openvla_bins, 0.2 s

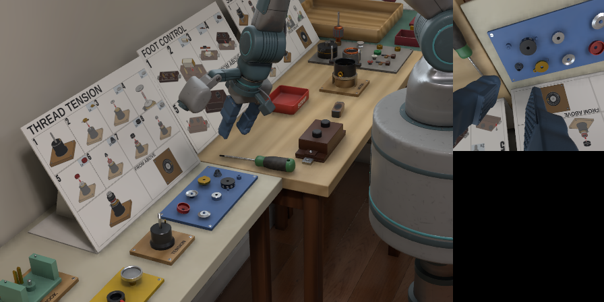R -1 -47 1704, -30 69 66, -84 14 -53, 35. Camera 915, -5 -88 -47

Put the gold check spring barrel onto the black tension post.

117 149 120 139 132 131 99
